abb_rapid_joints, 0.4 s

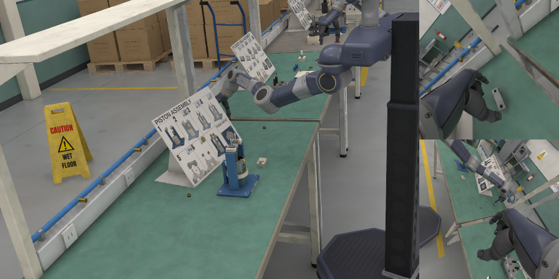R joints 84 95 -44 98 127 -102 -27, 342 -303 353, 0 0 -100, 50 87 0, 49, tips 15 3 125, 15 90 125, 6 44 74, -10 40 66, -22 39 60. L joints -1 71 -51 35 20 -69 50, 733 92 64, 0 0 -100, -95 -31 0, 53, tips 15 0 124, 15 -93 126, 6 -43 74, -10 -40 66, -21 -39 59. Torso joints 548. Base. Camera -644 1756 874, 61 -69 -39, -78 -61 -13
T_ROB_R: MoveAbsJ [83.8,94.5,-44.5,98.5,126.6,-101.8,-27.0], vmax, fine, tool0;
T_ROB_R: g_MoveTo 48.6;
T_ROB_R: Set_thumb [14.9,3.4,124.5];
T_ROB_R: Set_index [14.9,90.4,125.4];
T_ROB_R: Set_middle [6.4,43.6,74.0];
T_ROB_R: Set_ring [-10.1,40.2,65.9];
T_ROB_R: Set_little [-21.7,39.2,59.7];
T_ROB_L: MoveAbsJ [-0.8,70.8,-51.0,35.0,19.9,-68.5,50.0], vmax, fine, tool0;
T_ROB_L: g_MoveTo 53.0;
T_ROB_L: Set_thumb [14.7,-0.2,124.4];
T_ROB_L: Set_index [15.1,-93.1,125.7];
T_ROB_L: Set_middle [6.4,-43.2,74.2];
T_ROB_L: Set_ring [-9.9,-39.9,66.0];
T_ROB_L: Set_little [-21.1,-39.3,59.4];
Set_torso [547.7];
Set_base [0.0,0.0,0.0];

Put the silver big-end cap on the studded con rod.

T_ROB_R: g_MoveTo 49.1;
T_ROB_R: Set_thumb [14.5,3.4,124.5];
T_ROB_R: Set_index [15.1,90.9,125.3];
T_ROB_R: Set_middle [6.4,43.8,73.7];
T_ROB_R: Set_ring [-10.1,39.6,65.2];
T_ROB_R: Set_little [-21.1,39.4,58.7];
T_ROB_L: MoveAbsJ [-1.8,68.5,-51.2,31.9,18.6,-64.2,51.0], vmax, fine, tool0;
T_ROB_L: g_MoveTo 52.9;
T_ROB_L: Set_thumb [14.8,-0.2,124.5];
T_ROB_L: Set_index [14.8,-93.2,125.6];
T_ROB_L: Set_middle [6.3,-43.0,73.6];
T_ROB_L: Set_ring [-9.9,-40.6,66.6];
T_ROB_L: Set_little [-21.6,-39.3,58.7];
Set_base [0.0,0.1,0.0];
